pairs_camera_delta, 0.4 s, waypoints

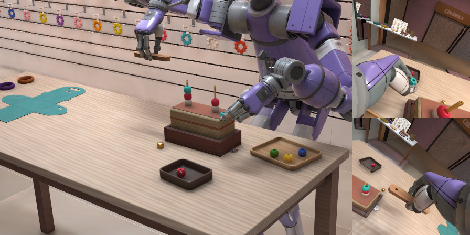R -76 -196 1838, 5 93 36, -64 31 -70, 17, tips 15 31 124, 23 63 125, 6 63 125, -10 43 56. L 137 -6 1648, -73 51 45, 29 -36 89, 8, tips 14 -30 124, 15 -62 125, 6 -45 62, -10 -43 56. Base. Camera 736, -5 -93 -36

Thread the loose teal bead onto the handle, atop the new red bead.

R: position x=+0 y=+0 z=+0 grip=-15 thumb thumb_x=+2 thumb_y=+18 thumb_z=-6 index index_x=-1 index_y=-9 index_z=-3 middle middle_x=-1 middle_y=-9 middle_z=-4 ring ring_x=+0 ring_y=+0 ring_z=+0 | L: position x=-16 y=-85 z=+36 rotation rx=+0.0 ry=+3.7 rz=+1.4 grip=-8 thumb thumb_x=+2 thumb_y=-10 thumb_z=-3 index index_x=+2 index_y=+11 index_z=-3 middle middle_x=+0 middle_y=+0 middle_z=+0 ring ring_x=+0 ring_y=+0 ring_z=+0 | base forward=+0 left=+0 turn_left=+0.0
